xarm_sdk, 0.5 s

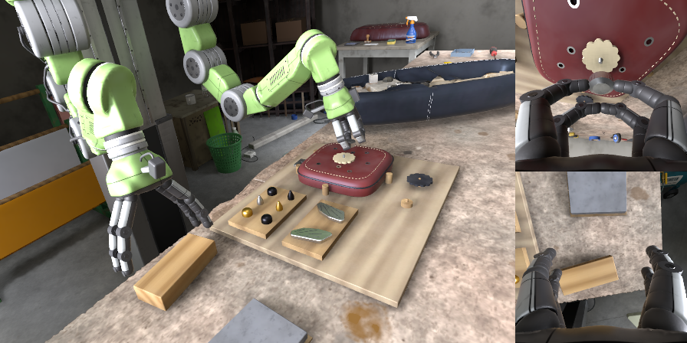R 481 -321 136, 31 -9 -94, -10 -99 7, 126, tips 18 -74 147, 18 74 147, -18 74 147, -18 -74 147. L 577 211 102, 34 15 -93, -39 92 0, 28, tips 18 22 131, 18 -22 130, -18 -6 129, -18 6 129. Base. Camera 899 -543 472, -59 66 -47, 78 61 -12
right.set_servo_cartesian([481.0, -321.4, 135.5, 175.9, -18.7, -4.3])
right.set_gripper_position(850)
right.move_thumb(18.4, -73.8, 146.7)
right.move_index(18.4, 73.7, 146.7)
right.move_middle(-18.4, 73.7, 146.7)
right.move_ring(-18.4, -73.7, 146.7)
left.set_servo_cartesian([576.8, 211.4, 102.2, 179.9, 21.9, -157.3])
left.set_gripper_position(192)
left.move_thumb(18.4, 22.2, 130.6)
left.move_index(18.4, -22.2, 130.2)
left.move_middle(-18.4, -5.9, 129.0)
left.move_ring(-18.4, 6.0, 129.0)
base.move(0.0, 0.0, 0.0)

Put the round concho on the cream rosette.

right.set_servo_cartesian([481.5, -321.2, 135.3, 175.9, -18.6, -4.3])
left.set_servo_cartesian([567.8, 204.2, 84.5, 179.9, 21.4, -159.8])
left.set_gripper_position(94)
left.move_thumb(18.4, 14.7, 126.8)
left.move_index(18.4, -11.2, 125.3)
left.move_middle(-18.4, 2.0, 124.3)
left.move_ring(-18.4, -1.1, 124.3)
base.move(0.1, 0.0, 0.0)
